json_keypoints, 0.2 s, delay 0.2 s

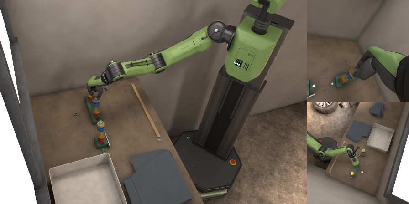R 541 -546 981, 0 2 -100, 15 -99 -2, 5, tips 15 33 125, 16 60 126, 7 46 69, -10 42 62. Base. Camera 1356 154 2109, -62 -29 -73, -53 84 11
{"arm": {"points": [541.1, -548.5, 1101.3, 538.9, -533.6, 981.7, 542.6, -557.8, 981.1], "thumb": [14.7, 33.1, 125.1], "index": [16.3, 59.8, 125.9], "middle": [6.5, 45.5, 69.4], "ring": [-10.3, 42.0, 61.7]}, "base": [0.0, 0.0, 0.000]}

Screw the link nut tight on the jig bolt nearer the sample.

{"arm": {"points": [541.2, -548.1, 1101.3, 538.4, -529.3, 981.7, 543.2, -561.2, 980.9], "thumb": [14.0, 27.8, 124.2], "index": [16.5, 64.7, 124.9], "middle": [6.5, 45.4, 69.4], "ring": [-10.3, 41.9, 60.9]}}
